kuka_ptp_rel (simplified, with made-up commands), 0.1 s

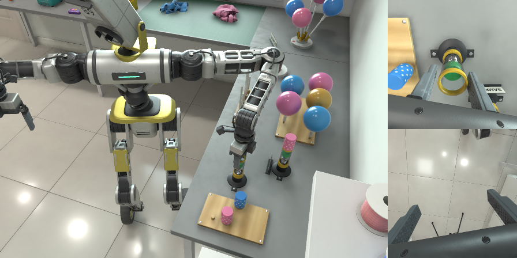R joints 81 89 -50 124 -71 115 -140, 283 -370 318, 0 0 -100, 0 100 0, 110. L joints 78 97 -91 126 -97 79 -94, 290 396 123, 0 0 -100, -82 57 0, 49. Torso joints 414. Base. Camera 1044 206 1030, -72 2 -70, 3 100 -1

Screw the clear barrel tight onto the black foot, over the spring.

L: GRIP(34.4)
